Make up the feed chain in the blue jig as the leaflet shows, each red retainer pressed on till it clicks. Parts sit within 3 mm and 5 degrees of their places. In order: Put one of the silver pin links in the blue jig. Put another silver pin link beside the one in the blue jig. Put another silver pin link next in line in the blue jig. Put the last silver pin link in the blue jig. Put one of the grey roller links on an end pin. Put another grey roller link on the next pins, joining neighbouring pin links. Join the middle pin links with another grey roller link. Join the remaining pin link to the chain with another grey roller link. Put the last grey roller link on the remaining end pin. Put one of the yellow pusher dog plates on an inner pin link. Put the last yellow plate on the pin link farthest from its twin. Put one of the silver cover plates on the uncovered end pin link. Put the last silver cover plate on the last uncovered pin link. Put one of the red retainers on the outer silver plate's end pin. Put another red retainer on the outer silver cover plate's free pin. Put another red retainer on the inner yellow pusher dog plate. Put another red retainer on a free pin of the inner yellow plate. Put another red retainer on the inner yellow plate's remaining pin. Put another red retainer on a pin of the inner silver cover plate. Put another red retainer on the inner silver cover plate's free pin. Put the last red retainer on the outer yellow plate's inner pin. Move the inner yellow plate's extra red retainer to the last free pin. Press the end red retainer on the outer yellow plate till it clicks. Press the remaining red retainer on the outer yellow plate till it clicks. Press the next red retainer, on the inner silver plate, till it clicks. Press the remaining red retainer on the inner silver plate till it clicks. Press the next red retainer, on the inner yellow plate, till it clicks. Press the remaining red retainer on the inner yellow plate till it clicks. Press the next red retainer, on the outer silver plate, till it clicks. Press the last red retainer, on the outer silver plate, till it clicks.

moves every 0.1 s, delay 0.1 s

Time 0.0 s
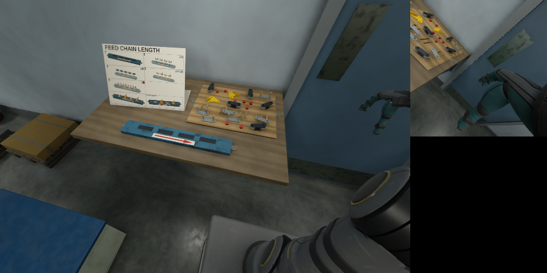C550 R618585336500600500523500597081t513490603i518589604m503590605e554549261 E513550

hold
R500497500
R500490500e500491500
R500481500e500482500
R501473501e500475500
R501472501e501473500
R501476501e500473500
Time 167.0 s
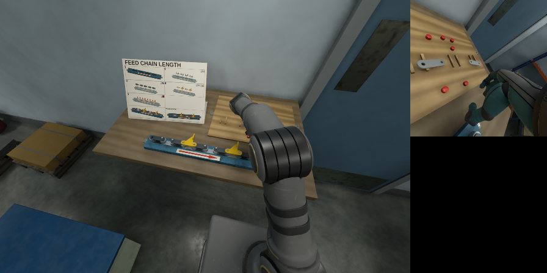C550 R556637372500600497597500523026t513513591i513566593m505537562e529559293 E513550

R562501529502462500500i501494498
R562506529502461501500t500501500i500498500
R561514528502462501500t500501500i500499500
R557523526502465501500t500505499i500496499m500500498
R550530523502470500500t500499500i500499500m500499500
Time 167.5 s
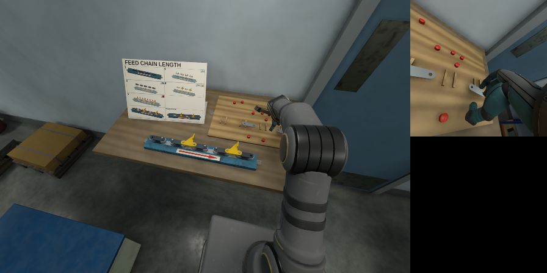C550 R583641385500600498567501574021t513516590i514562591m505537562e549561296 E513550

R538528518502477500500t500502499i500496499m500500499
R526522512502485500500t501499501i500502501m500500501
R514512507502492501500
hold
R502501501t500499500
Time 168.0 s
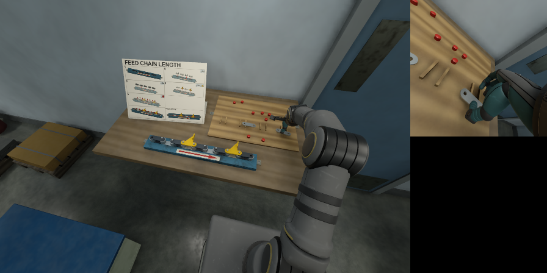C550 R594649391500600500549500587020t514517591i514562592m505537562e561567300 E513550

hold
R501500499500500500500
hold
hold
R500500500
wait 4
R500500500
hold
hold
R500502499
R500505499
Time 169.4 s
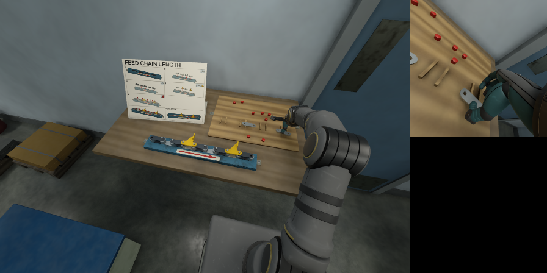C550 R594650391500600500548500587021t514516591i514563592m505537562e562567300 E513550

R500509499
R500512499
R500513499
R500512499
R500509500
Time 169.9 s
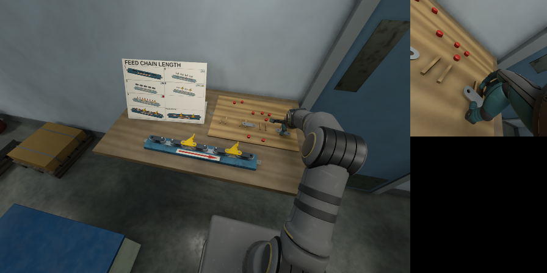C550 R594654390500600500548500587021t514516591i514563592m505537562e562569301 E513550

R500506500
R501504500
R501503500
hold
hold
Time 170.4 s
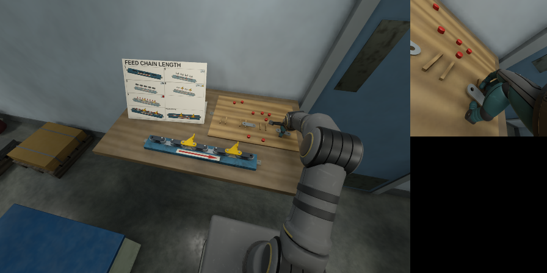C550 R594656390500600500548500588021t514516591i514562591m505537562e562570302 E513550

hold
Rt500506500i500495501
Rt501511500i501489501
Rt500502499i500499500
Rt500502499i500498499m500500497
Rt500501499i500499499
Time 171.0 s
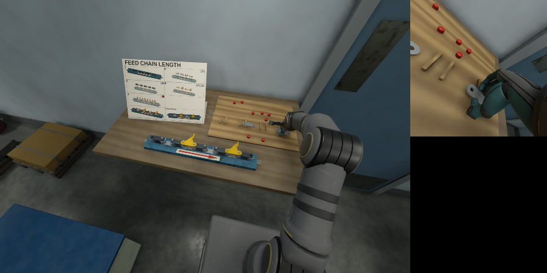C550 R594656390500600500548500588012t514522590i515556591m505537562e562570302 E513550

hold
Rt500503499i500498500m500500497
Rt500503499i500498500
Ri500497500m500500497
Rm500500497
hold
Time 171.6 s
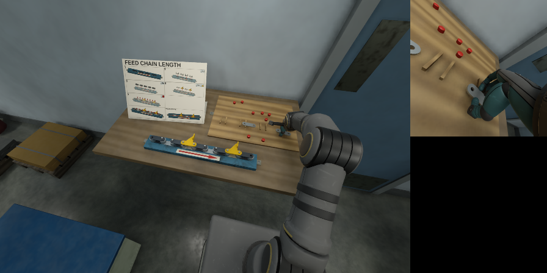C550 R594656390500600500548500588010t514524590i515556590m505537557e562570302 E513550

hold
R500499499t501505499i501495499
R500497499t501507498i501494498m500501499
R500495500i501493498
R500493500t500508497m500501498
R496490500500499500500
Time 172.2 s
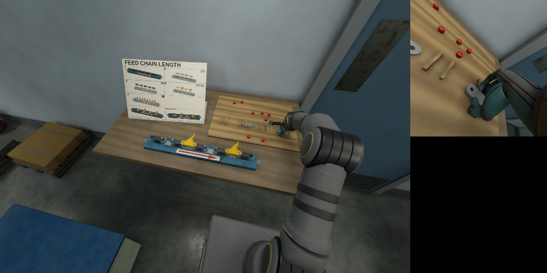C550 R594656390500600500548500587010t515524590i515555591m505538554e561569302 E513550

R489486498
R477477497500498500500t501508497i501492497
R465469495500498500500
R452467494500497500500
R443470492499497500500
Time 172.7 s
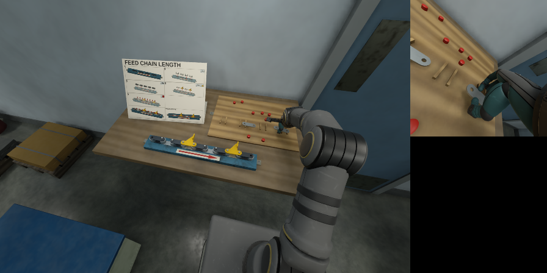C550 R587649389500600500547500588010t514524591i514555591m505538553e558565298 E513550

R437480492499497500500
R435488492500497500500
R434495492500496501500
R434498491500496501500
R435499491499496501500
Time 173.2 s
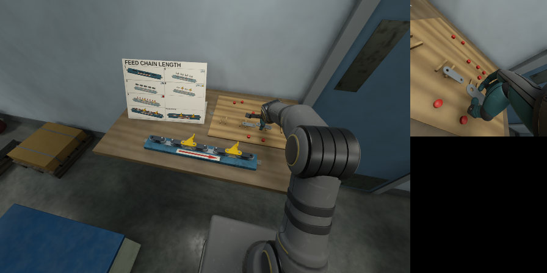C550 R559640386500600500542500591010t515524591i514555591m505538553e542556291 E513550

R435500491499496500500
R435500492500496500500
R435500491500496500500e479499494
R435500491500497500500
R435499491500497500500
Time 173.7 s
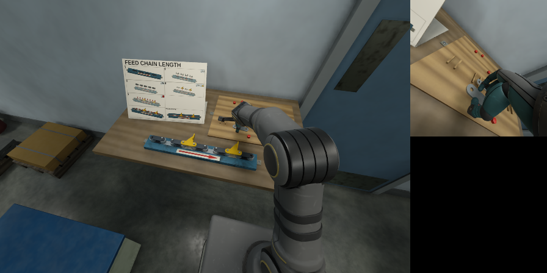C550 R534641383500600500537500593010t515524591i514555591m505538553e534555289 E513550

R435499492500496500500
R435499492500496500500
R435499492500496501500
R435500491500496501500
R435500491500496500500
